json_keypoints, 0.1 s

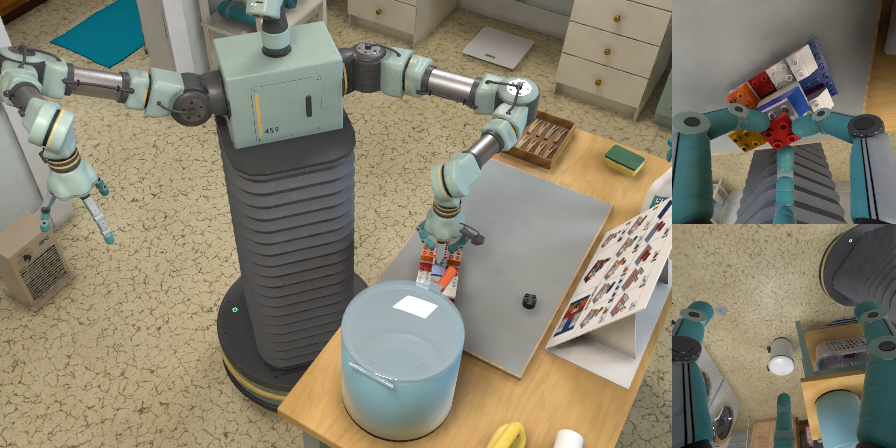R 321 -478 339, 0 0 -100, 0 100 0, 142, tips 0 -82 147, 71 41 147, -71 41 147. L 446 269 119, -1 1 -100, 88 -48 -1, 29, tips 0 17 131, 22 -11 132, -22 -11 132. Base. Camera 1474 -262 1426, -66 18 -73, 28 96 -1
{"right": {"points": [320.9, -478.0, 459.1, 320.7, -558.6, 338.8, 320.8, -396.5, 339.4], "thumb": [0.0, -81.8, 146.7], "index": [70.7, 40.7, 146.7], "middle": [-70.8, 40.7, 146.7]}, "left": {"points": [447.4, 268.3, 239.1, 467.4, 257.7, 118.8, 424.9, 281.1, 119.4], "thumb": [0.0, 17.3, 131.3], "index": [22.2, -11.1, 132.0], "middle": [-22.0, -10.9, 132.2]}, "base": [0.0, 0.0, 0.000]}

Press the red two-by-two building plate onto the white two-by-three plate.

{"right": {"points": [321.1, -478.1, 459.1, 320.8, -558.8, 338.9, 321.0, -396.7, 339.3]}, "left": {"points": [445.1, 269.2, 233.5, 462.4, 260.8, 113.8, 432.9, 277.0, 113.2], "thumb": [0.0, 16.3, 130.9], "index": [10.8, -9.5, 126.5], "middle": [-10.0, -9.0, 126.2]}, "base": [0.0, -0.1, 0.000]}
